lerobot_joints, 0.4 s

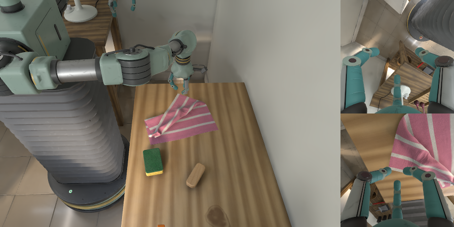R joints 92 2 -107 64 -107 90 -14, 568 24 875, 0 0 -100, -66 -75 0, 31, tips 0 -24 147, 20 12 146, -21 12 146. L joints 129 71 -98 134 -106 127 -95, 298 322 1095, 0 0 -100, -42 -91 0, 89, tips 0 53 147, 45 -26 147, -46 -27 147. Torso joints 352. Camera 503 -720 1602, 1 63 -77, 100 -2 0
{"right_j1.pos": 91.9, "right_j2.pos": 1.7, "right_j3.pos": -107.2, "right_j4.pos": 64.0, "right_j5.pos": -107.3, "right_j6.pos": 89.8, "right_j7.pos": -14.1, "right_grip.pos": 22, "right_thumb_x.pos": 0.0, "right_thumb_y.pos": -23.8, "right_thumb_z.pos": 146.9, "right_index_x.pos": 20.4, "right_index_y.pos": 11.8, "right_index_z.pos": 146.5, "right_middle_x.pos": -20.6, "right_middle_y.pos": 11.9, "right_middle_z.pos": 146.5, "left_j1.pos": 129.0, "left_j2.pos": 71.4, "left_j3.pos": -98.4, "left_j4.pos": 134.4, "left_j5.pos": -106.2, "left_j6.pos": 126.7, "left_j7.pos": -94.7, "left_grip.pos": 63, "left_thumb_x.pos": 0.0, "left_thumb_y.pos": 52.6, "left_thumb_z.pos": 147.0, "left_index_x.pos": 45.3, "left_index_y.pos": -26.4, "left_index_z.pos": 146.7, "left_middle_x.pos": -45.9, "left_middle_y.pos": -26.6, "left_middle_z.pos": 146.8, "t1.pos": 351.5}

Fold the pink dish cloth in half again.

{"right_j1.pos": 89.1, "right_j2.pos": 1.2, "right_j3.pos": -107.8, "right_j4.pos": 62.5, "right_j5.pos": -108.3, "right_j6.pos": 87.6, "right_j7.pos": -13.7, "right_grip.pos": 22, "right_thumb_x.pos": 0.0, "right_thumb_y.pos": -24.5, "right_thumb_z.pos": 146.9, "right_index_x.pos": 20.3, "right_index_y.pos": 11.7, "right_index_z.pos": 146.5, "right_middle_x.pos": -20.5, "right_middle_y.pos": 11.7, "right_middle_z.pos": 146.5, "left_j1.pos": 128.9, "left_j2.pos": 71.5, "left_j3.pos": -98.4, "left_j4.pos": 134.3, "left_j5.pos": -106.2, "left_j6.pos": 126.7, "left_j7.pos": -94.7, "left_grip.pos": 63, "left_thumb_x.pos": 0.0, "left_thumb_y.pos": 52.6, "left_thumb_z.pos": 147.0, "left_index_x.pos": 45.3, "left_index_y.pos": -26.6, "left_index_z.pos": 146.7, "left_middle_x.pos": -46.4, "left_middle_y.pos": -26.1, "left_middle_z.pos": 146.5, "t1.pos": 351.5}
